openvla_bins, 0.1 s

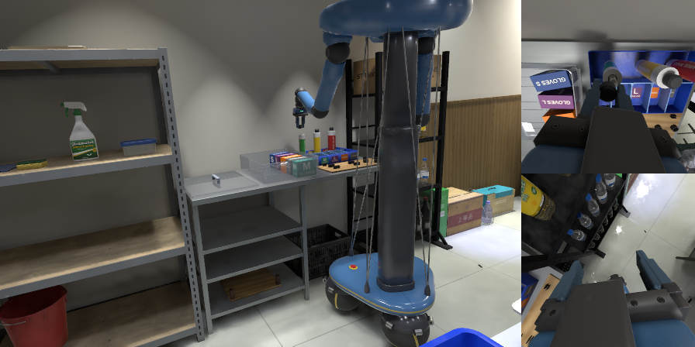R 1013 -344 1998, 25 78 57, 90 3 -44, 94. L 274 -329 2156, 3 92 38, 97 -12 21, 29. Base. Camera 1234, -7 -97 -22

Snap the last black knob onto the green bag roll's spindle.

128 128 128 128 128 128 255 130 129 131 128 128 128 0 128 128 128
